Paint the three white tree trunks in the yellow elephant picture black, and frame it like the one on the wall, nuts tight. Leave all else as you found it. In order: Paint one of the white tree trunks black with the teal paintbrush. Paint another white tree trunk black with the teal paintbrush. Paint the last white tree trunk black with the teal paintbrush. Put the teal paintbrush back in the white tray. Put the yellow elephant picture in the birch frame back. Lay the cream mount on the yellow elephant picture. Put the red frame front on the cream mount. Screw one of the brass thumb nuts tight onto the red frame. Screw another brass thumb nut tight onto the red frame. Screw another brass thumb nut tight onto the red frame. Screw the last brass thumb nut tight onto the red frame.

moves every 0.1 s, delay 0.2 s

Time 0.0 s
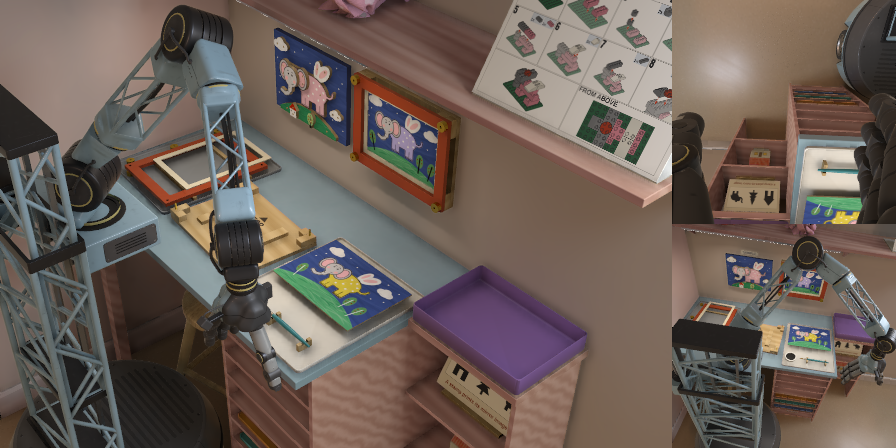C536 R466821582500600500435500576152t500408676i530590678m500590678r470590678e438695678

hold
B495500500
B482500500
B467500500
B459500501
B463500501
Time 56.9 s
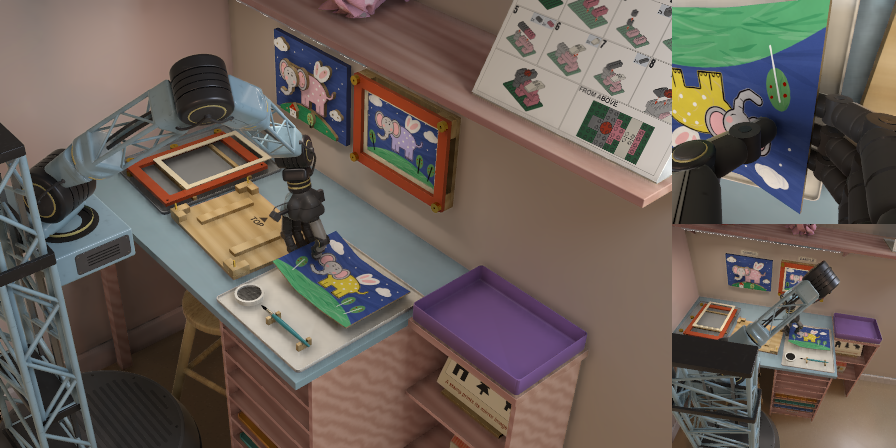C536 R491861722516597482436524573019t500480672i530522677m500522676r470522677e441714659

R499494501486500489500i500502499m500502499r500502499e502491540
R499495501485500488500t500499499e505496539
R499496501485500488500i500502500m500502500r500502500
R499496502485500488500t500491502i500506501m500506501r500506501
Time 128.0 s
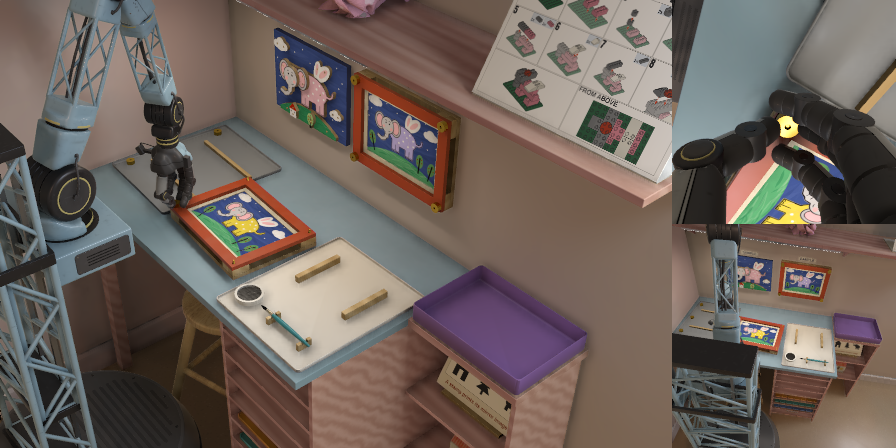C536 R393857773500600500548500588017t500484674i530496674m500524679r470499675e381680734

R501503498500539500500
R501503498500539500500r500502500
R501503498500539499500i500501500
R501503498500539499500
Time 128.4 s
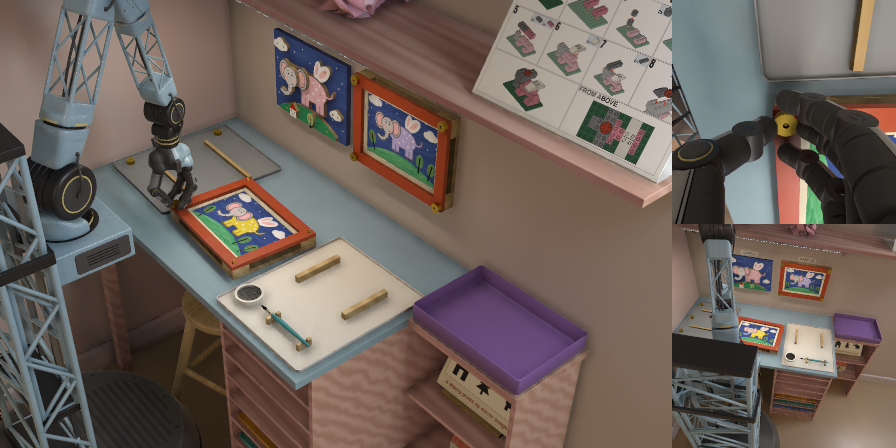C536 R393857773499600500588501548018t500481675i530501677m500522679r470505677e376679736

R501503498500540500500
R501503498500540500500
R500504500499539499500
R500504500499539499500
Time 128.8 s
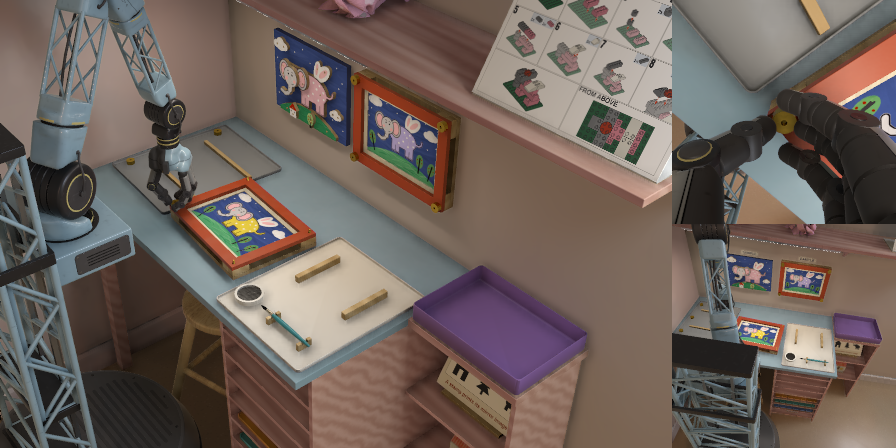C536 R393856773499600500600501492017t500480675i530502677m500520678r470506677e371679739

R501504500500539499500
R502504501500540499500
R503504502500540499500t500503500m500496499
R503504502500540499500t500504499
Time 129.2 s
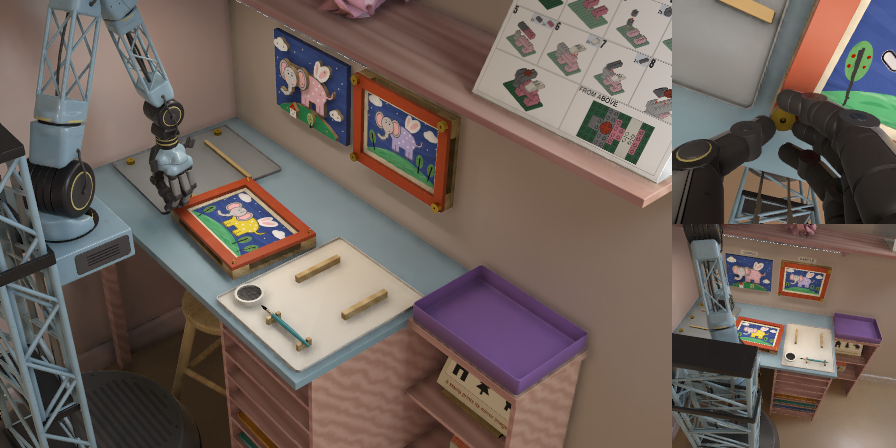C536 R393856772499600500580500439015t500479675i530502677m500518678r470506677e366680742

R503503500500539499500t500506499m500498500
R503503500499539499500
R503503500499540500500
R502503499499538500500t500504499
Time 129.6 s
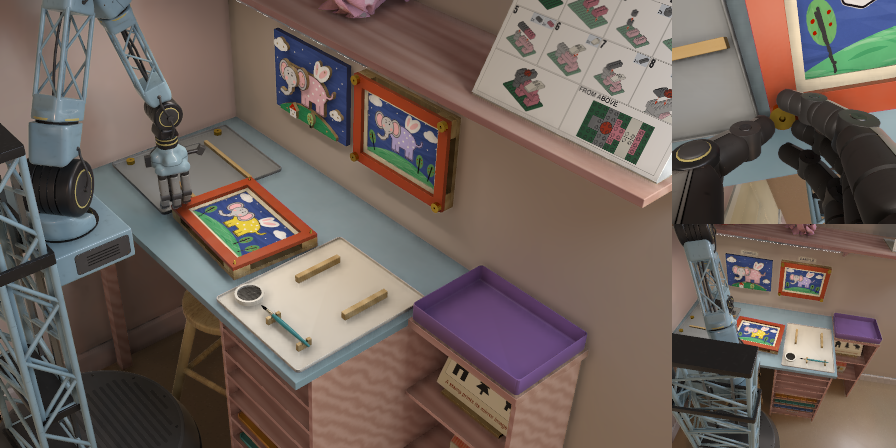C536 R393857772500600500534500406015t500479676i530502677m500518678r470506677e360680745

R503503498499524499500m500497499
Ri500503502
R502503498500503500500
hold
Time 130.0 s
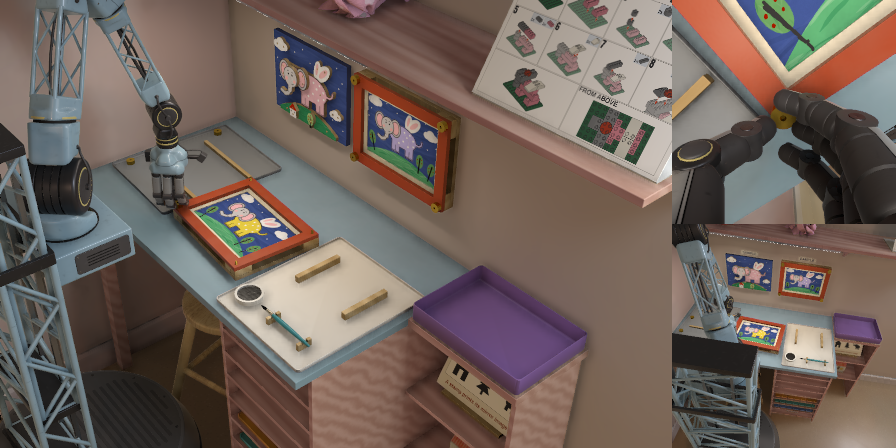C536 R393857773500600500493500400014t500480675i530499676m500518678r470506677e354682748

hold
R502501498t500503499i500503501
R502499498t500501500i500501501m500499500
R501496498t500499500i500500499m500501500
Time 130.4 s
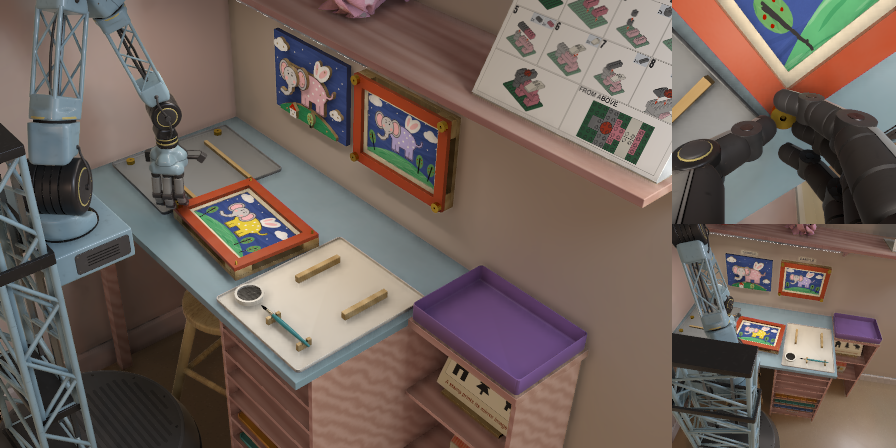C536 R393857773500600500492500400014t500480675i530499676m500518678r470506677e355682748

R500493499499499500500i500501500r500501500
R500489504499492500500t500498500m500502500r500502500
R499486511500482500500t500496500i500508501m500504500r500508501
R497490518500470500500t500492501i500516502m500507500r500515501
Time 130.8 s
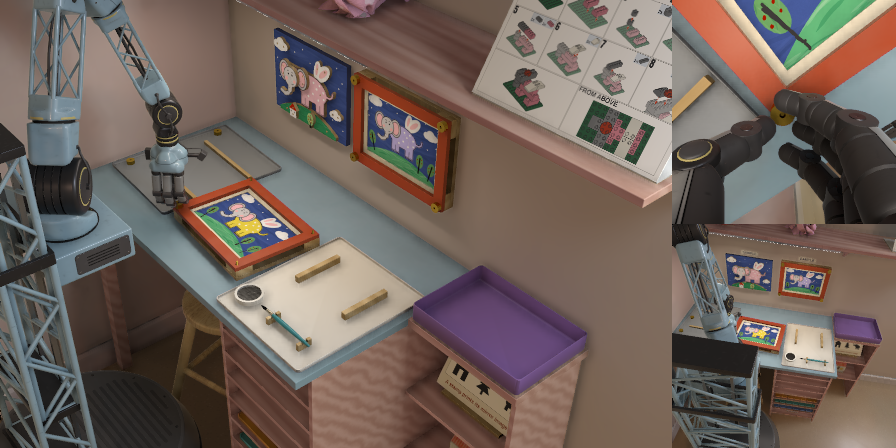C536 R393854772500600499494499400016t500480675i530500676m500519678r470506677e353681747

R496496523500460500500t500489501i500522502m500509500r500517501
R496501526500456500500t500489500i500519501m500509500r500515500
R496501526500456501500t500493500i500514500m500505500r500509500
R496500525500456501500t500498500i500508500m500502500
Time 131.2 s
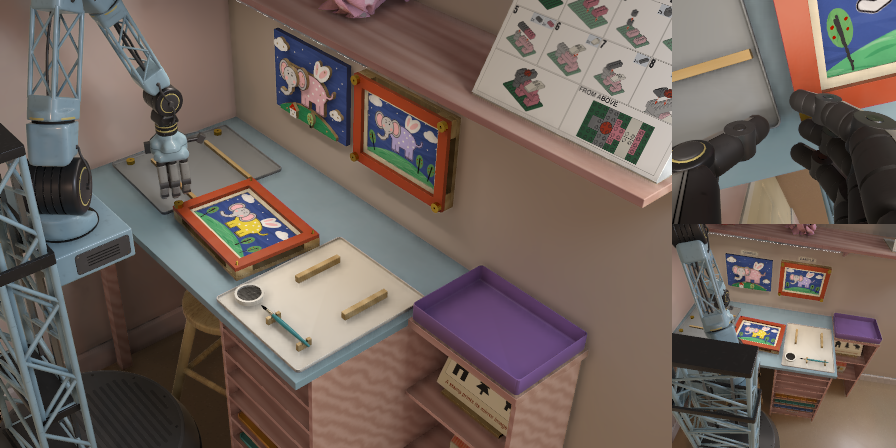C536 R392851781500600499542499409032t500471676i530517678m500526678r470521678e352679744

R496499525500456501500t500501500m500499500
R496499525501456500500t500502500m500498500
R496500526501456500500t500503500
R496500525500456501500t500502500
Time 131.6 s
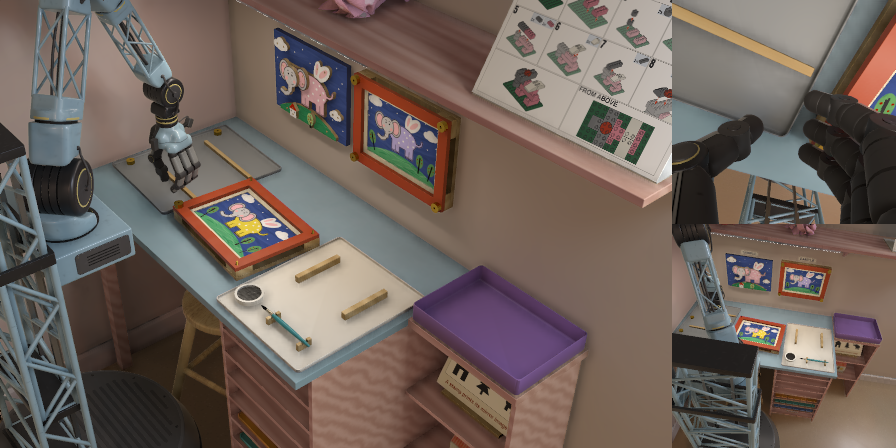C536 R390851792500600499589499455039t500467676i530528678m500529678r470528678e357681747

R496500525500456501500
R496500526500456501500
R495500526500456500500
R496500525501456500500
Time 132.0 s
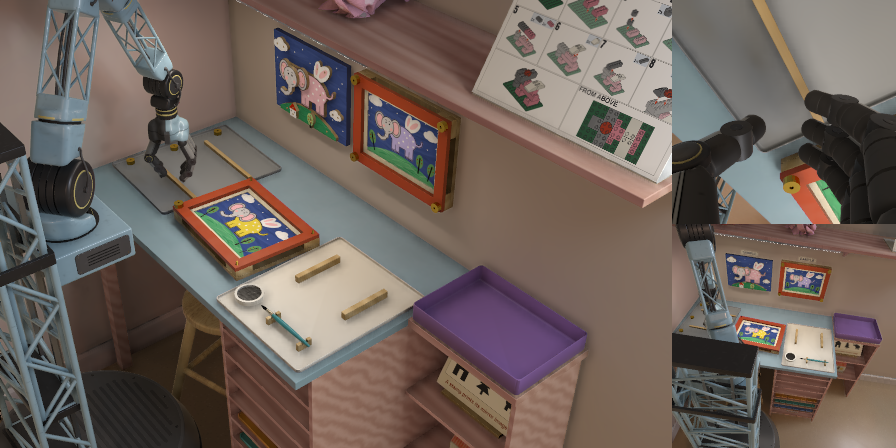C536 R388851803500600499598500520035t500470676i530528678m500528678r470528678e362683749

R496500525501457501500
R496500525500457500500
R496501526500456500500
R495500525500456500500
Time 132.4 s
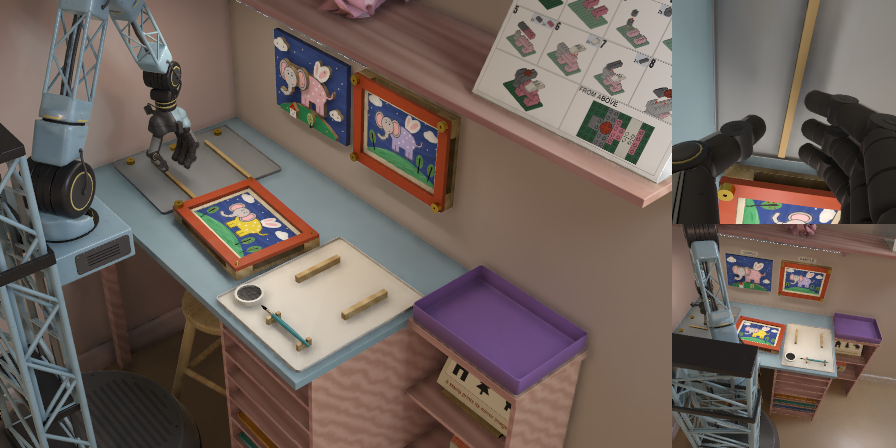C536 R386851814501600499565500576035t500470676i530528678m500528678r470528678e367686752

R497500524500456500500
R496500525500456500500
R495500526500456501500
R496500525501456501500
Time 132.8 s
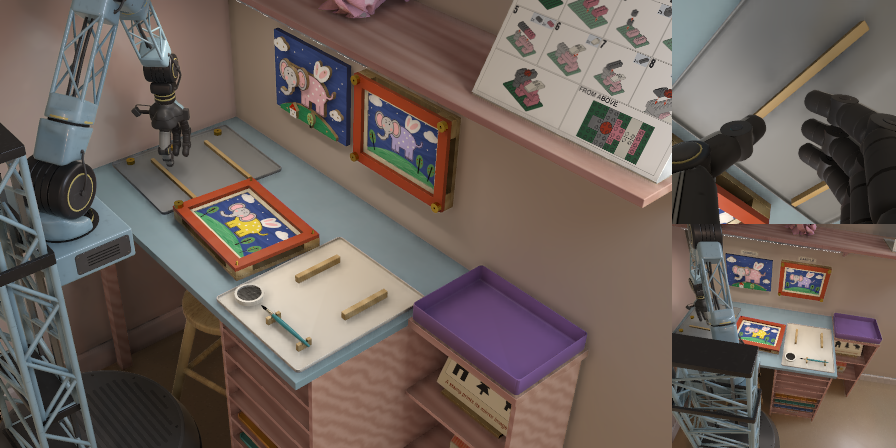C536 R383851825502600499503501600035t500470676i530528678m500528678r470528678e374690756

R497500525501456500500
R496500525501456500500
R495500526500456500500
R496500525500456500500
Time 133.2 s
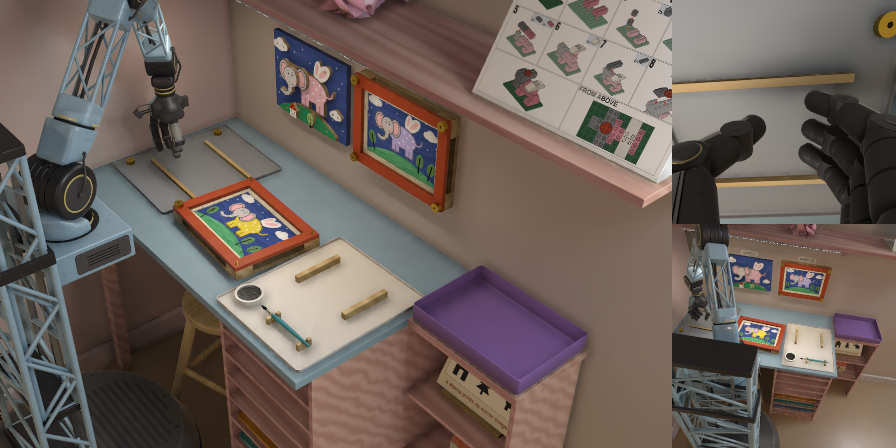C536 R381851836502600500441501580035t500470676i530528678m500528678r470528678e382695759

R496500525501456500500
R496500525501456500500
R496500525501456500500
R496501525501456500500
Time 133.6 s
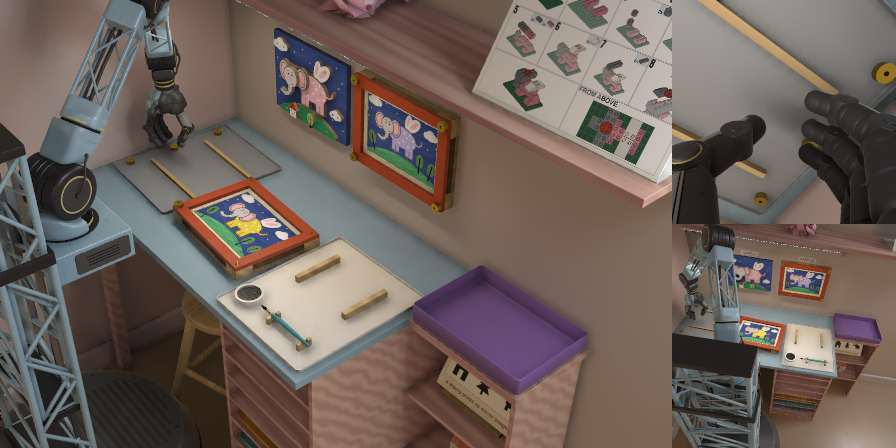C536 R379851847501600501404501526035t500470676i530528678m500528678r470528678e391701763

R496501525500456500500
R496504524500456500500
R496507524501455500500
R497511522501455501500
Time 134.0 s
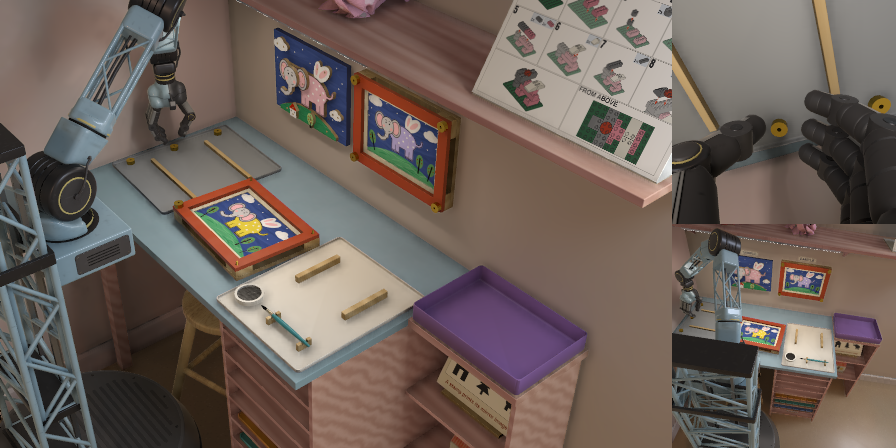C536 R377851859500600502408501461035t500470676i530528678m500528678r470528678e400711768

R497512520501459501500
R498509512501475500500
hold
R499499500501499500500
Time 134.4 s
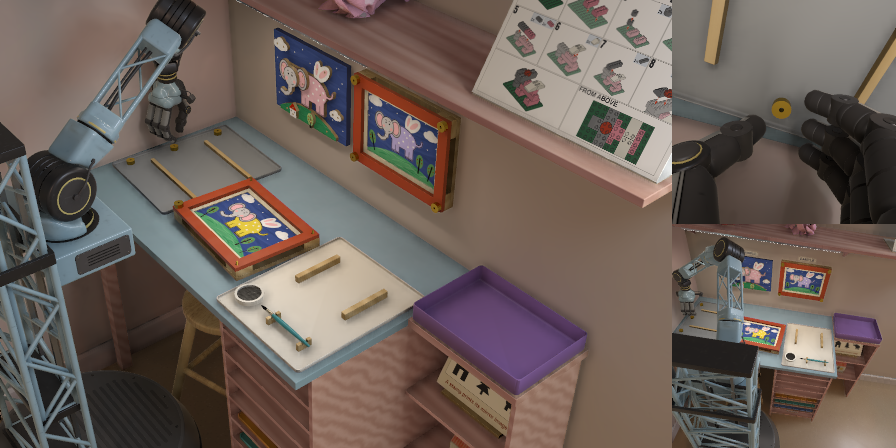C536 R375856868498600502448500415035t500470676i530528678m500528678r470528678e408724773

hold
hold
R500506499500499500500
R501513500500497500500
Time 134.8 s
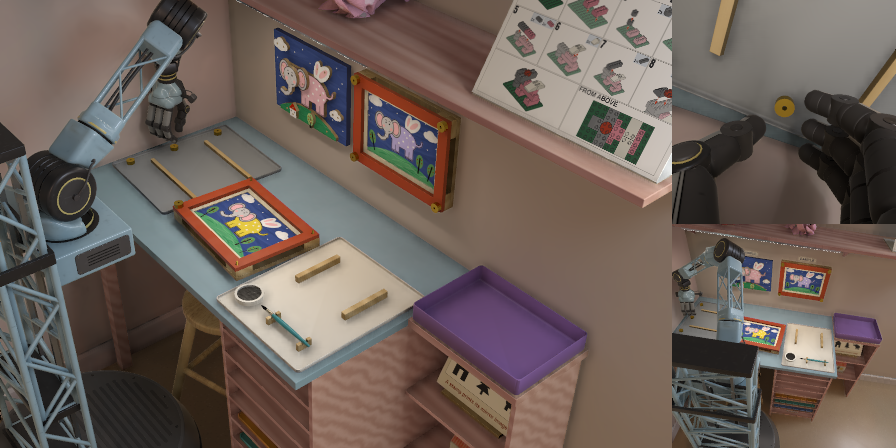C536 R375856868498600502451501413035t500470676i530528678m500528678r470528678e409725774

R501517500
R500515500
R499513499
R500513500
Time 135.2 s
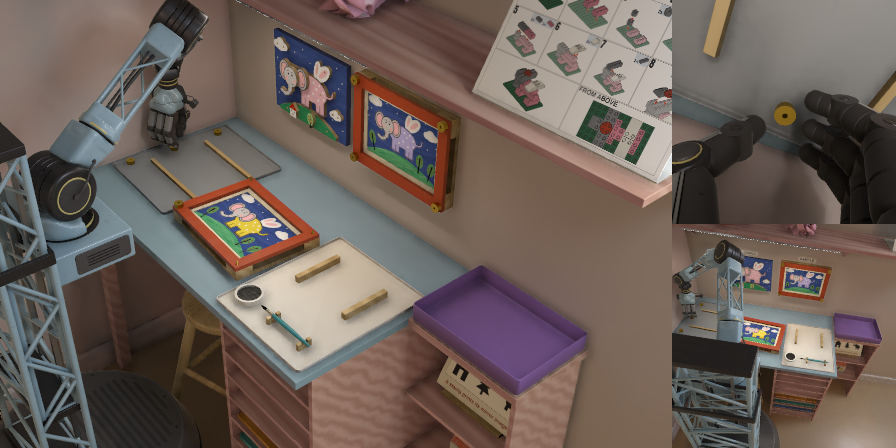C536 R375862868498600502453501412035t500470676i530528678m500528678r470528678e409728776

R500511500e503508504
R500507500
hold
hold
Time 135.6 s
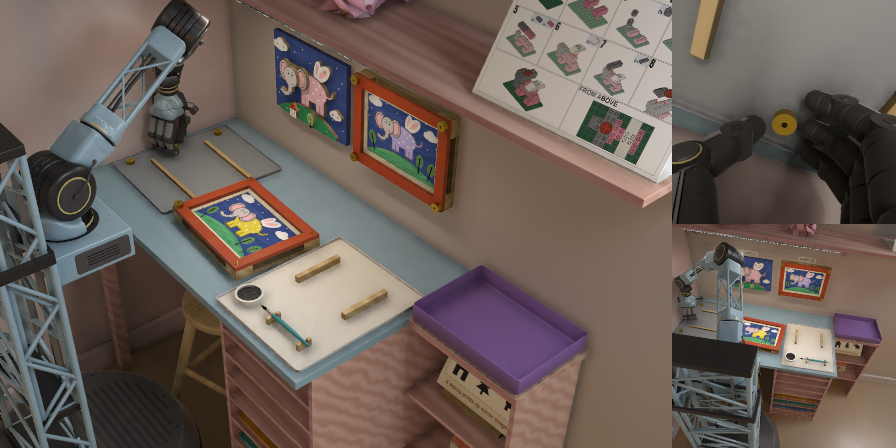C536 R375867868498600502453501412035t500470676i530528678m500528678r470528678e410731778

hold
Rt500504500i500497500m500496500r500497500
Rt500505500i500495500m500495500r500496500
Rt500505500m500495500r500496500
Rt500505500i500495500m500495500r500496500
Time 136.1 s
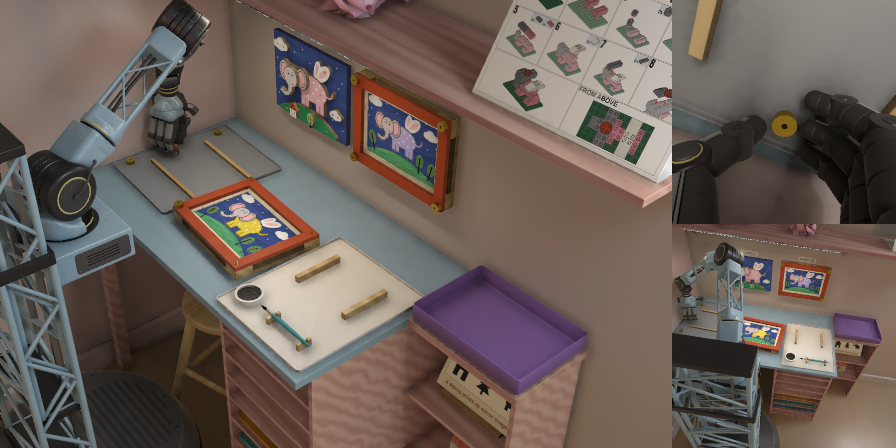C536 R375867868498600502453501412032t500471676i530527678m500526678r470526678e410732778

Rt500505500i500495500m500495500r500496500
Rt500504500r500496500
Rt500502499i500501500m500499499r500501500
Rt500504498i500500499m500497498r500500499
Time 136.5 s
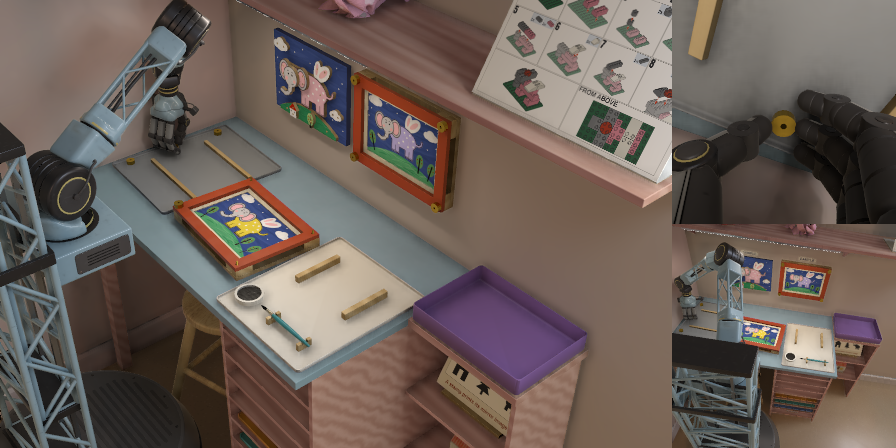C536 R375867868498600502453501412022t500476676i530521678m500521679r470522678e410732778

Rt500505497i500499499r500499499
Rm500496499
R500500500t500504499m500495499
hold
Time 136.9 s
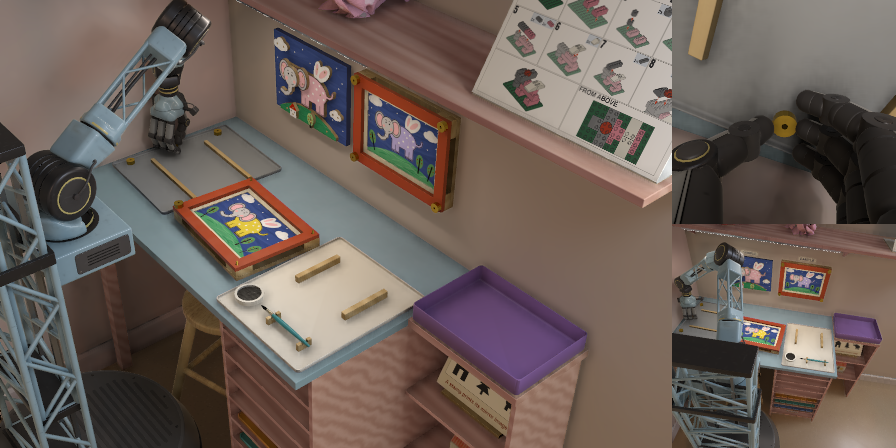C536 R375867868498600502453501412021t500478675i530520677m500522678r470521677e410732778

hold
R500494499
R500487499
R500478500
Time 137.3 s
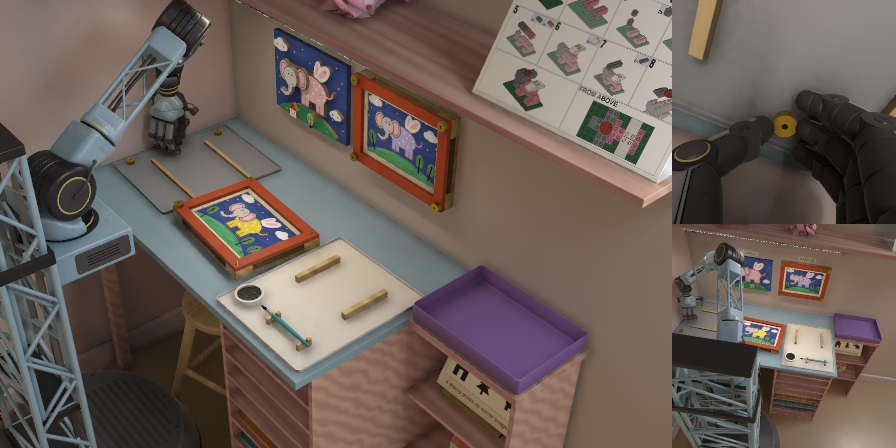C536 R375867868498600502453501412021t500478675i530519677m500522678r470520677e410732778

R501471499m500494498
R507467493500501500500
R516469485499503500500
R527479476499505500500
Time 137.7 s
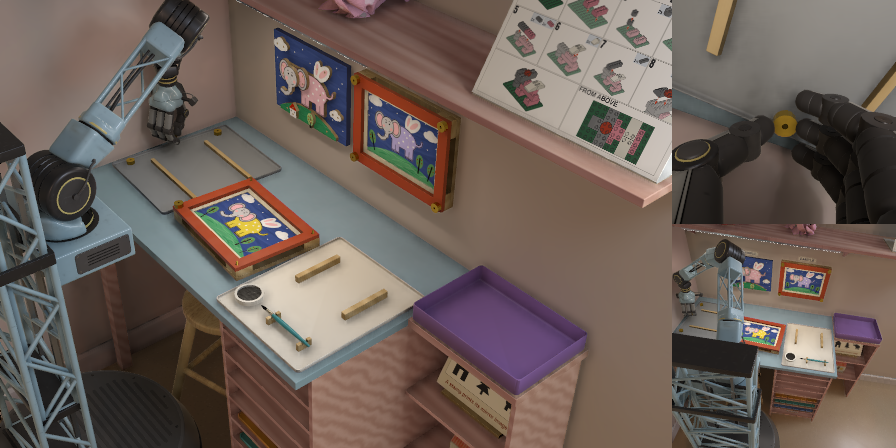C536 R375857868498600503453501412021t500478675i530519677m500522678r470520677e410727775

R535489469499506500500
R539496464499506500500
R540499463499506500500
R540500463500507500500
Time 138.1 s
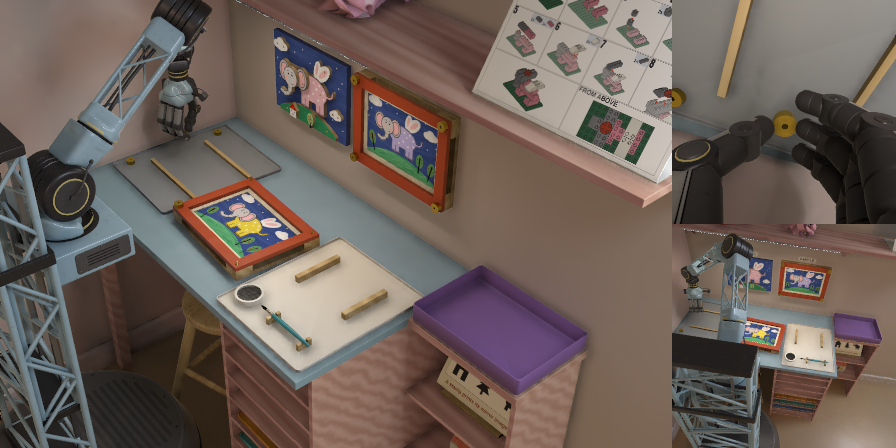C536 R388849857499600502446501416020t500478675i530519677m500522678r470520677e414717764

R540500463500507500500
R541499463499506499500e515490469
R541500463498506500500
R540500463499506500500
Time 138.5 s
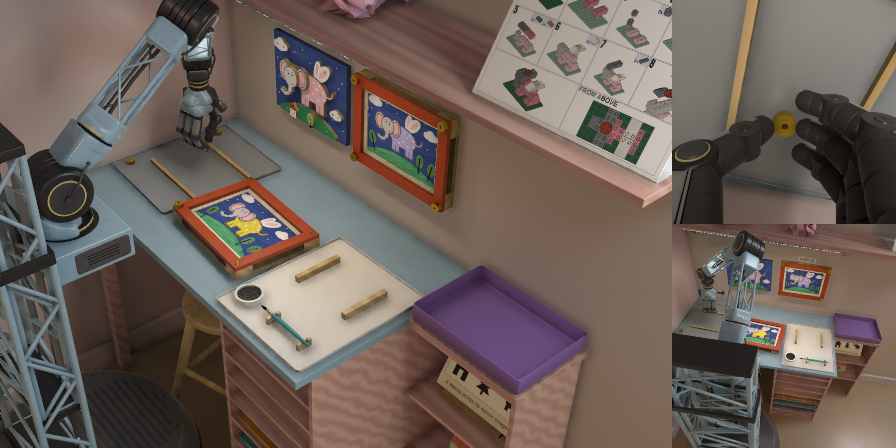C536 R406849841499600502438501421020t500478675i530519677m500522678r470520677e420711750

R540499463499506500500
R539499463499507499500
R541500463499507499500
R540500462499506500500
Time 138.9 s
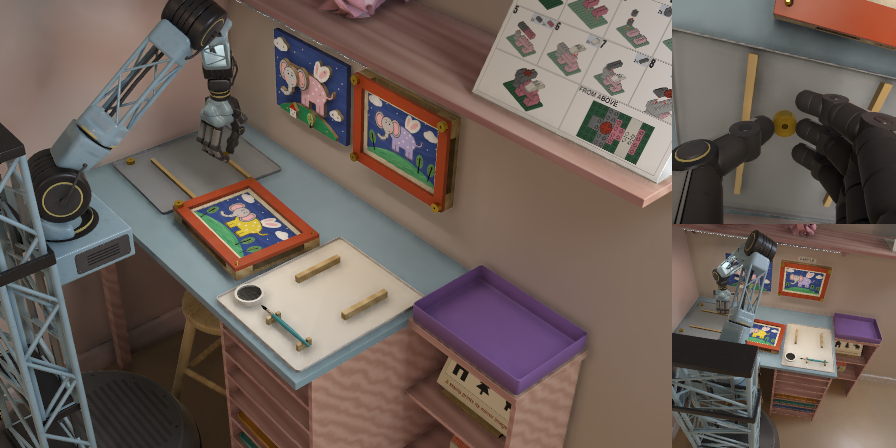C536 R423849826499600501431500427020t500478675i530519677m500522678r470520677e427707737

R537500465499506500500
R523499479
R507499493
hold
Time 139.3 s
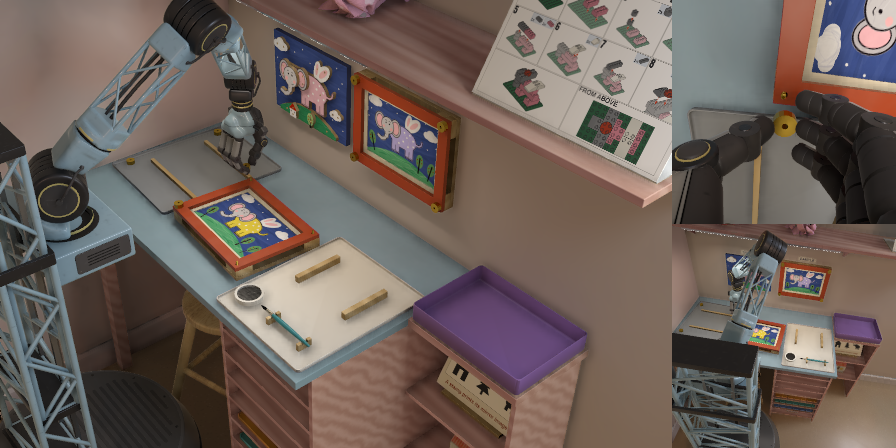C536 R440849811500600500425500434020t500478675i530519677m500522678r470520677e430705724

hold
R502504499
R503508498
R504509497
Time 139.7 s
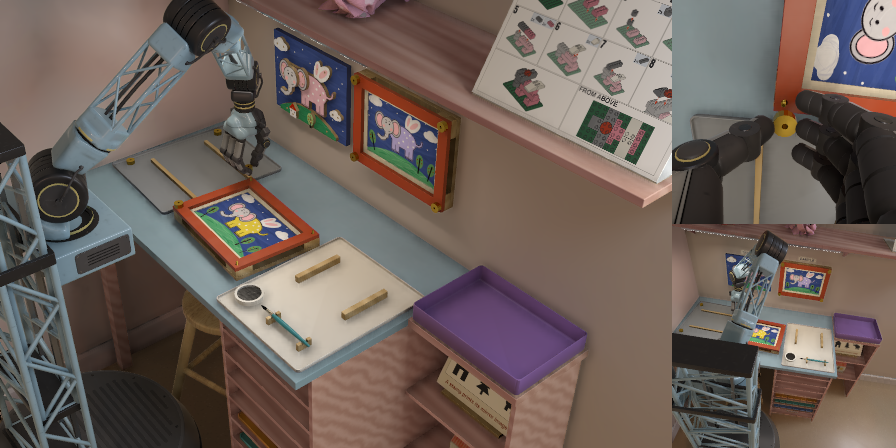C536 R441849810500600500425500434020t500478675i530519677m500522678r470520677e430704723

R503508497
R501506498
R500505499
R500505499
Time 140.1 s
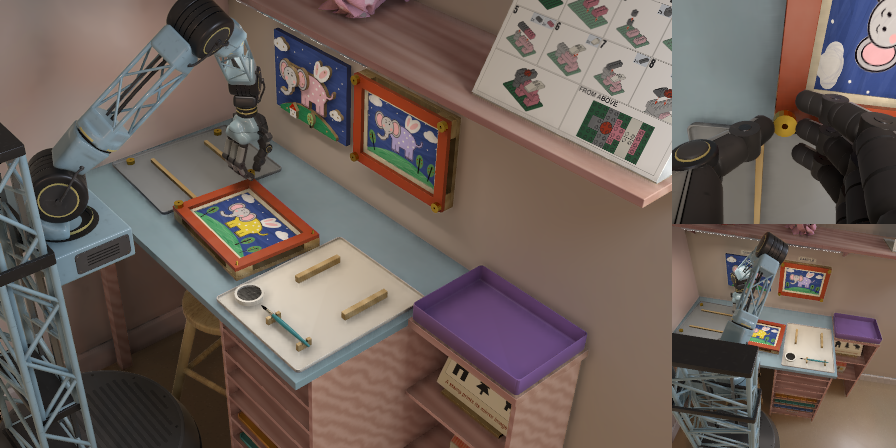C536 R442853809500600500425500434020t500478675i530519677m500522678r470520677e432706724

R500505500
R500505500501500500500
R500504500
R500503500m500494498
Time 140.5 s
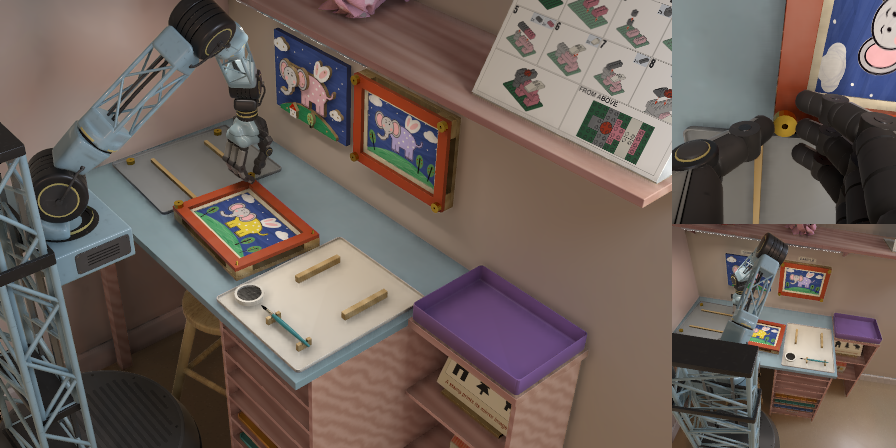C536 R442855809500600500425500434020t500478675i530519677m500522678r470520677e433707725

Rt500501500
hold
hold
R500502499500508500500
R500503499500518500500
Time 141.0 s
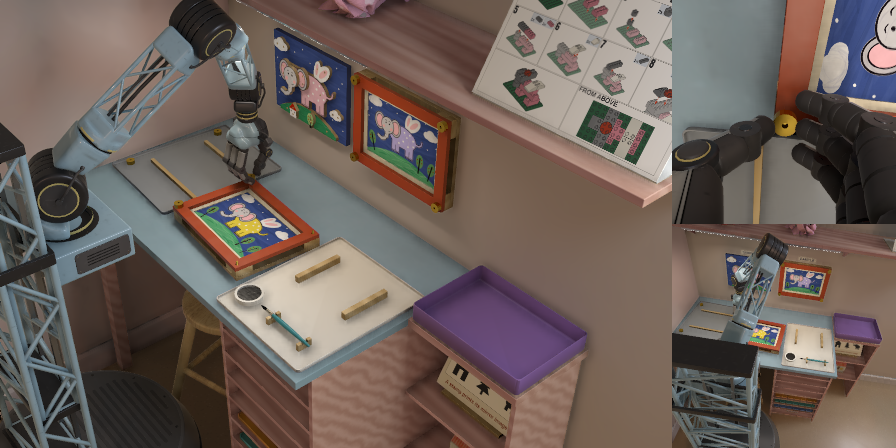C536 R442856809500600501425501434020t500479675i530519677m500522678r470520677e433708725

R500503499499531500500
R500503499499543501500
R499503500500549500500t500502499
R499503500500550500500t500503499i500499500r500499500
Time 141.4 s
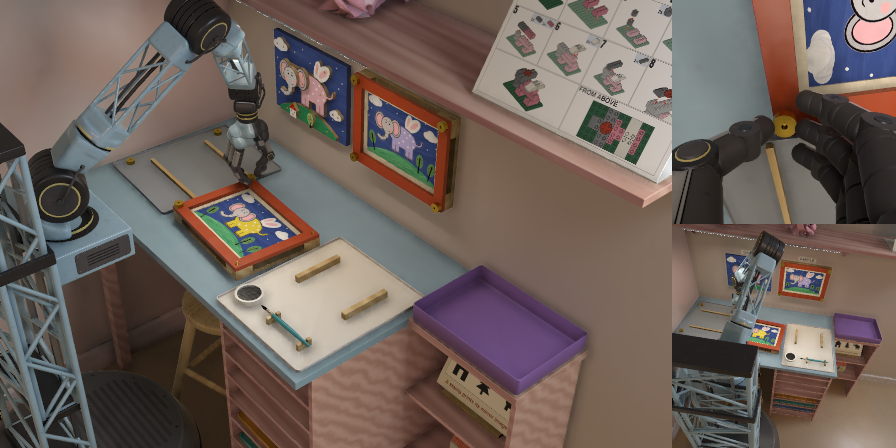C536 R442856809500600500407500463020t500478675i530519677m500521678r470520677e430706727

R499503499500550500500
R500502500500551500500t500505499m500494499
R499502500500552501500t500506499i500499500r500499500
R499503500500552501500i500498500m500493498r500498500
